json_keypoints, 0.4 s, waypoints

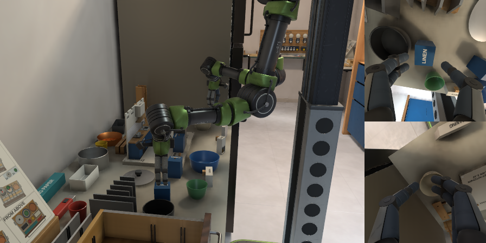R 332 -420 151, 0 0 -100, 39 92 0, 23, tips 0 -21 146, 12 20 147, -12 20 147. L 450 376 115, 0 -1 -100, 17 -99 1, 65, tips 0 41 145, 12 -41 147, -12 -41 146. Base. Camera 220 1334 640, 16 -93 -32, -99 -16 0
{"right": {"points": [332.2, -419.6, 271.5, 323.7, -439.7, 151.5, 340.6, -399.7, 151.5], "thumb": [0.0, -20.6, 145.6], "index": [11.5, 20.0, 146.7], "middle": [-11.5, 19.8, 146.7]}, "left": {"points": [450.3, 376.5, 235.3, 457.6, 333.8, 115.6, 443.0, 417.5, 115.0], "thumb": [0.0, 41.4, 145.0], "index": [11.5, -40.6, 146.7], "middle": [-11.5, -40.6, 146.4]}, "base": [0.0, 0.0, 0.000]}

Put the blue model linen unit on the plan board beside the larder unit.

{"right": {"points": [331.8, -420.2, 271.3, 323.3, -440.6, 151.3, 340.4, -400.2, 151.2], "thumb": [0.0, -20.9, 145.6], "index": [11.5, 20.3, 146.8], "middle": [-11.5, 20.0, 146.9]}, "left": {"points": [451.2, 377.8, 188.4, 458.3, 335.8, 68.4, 443.9, 420.0, 68.5]}, "base": [-0.1, -0.2, 0.000]}
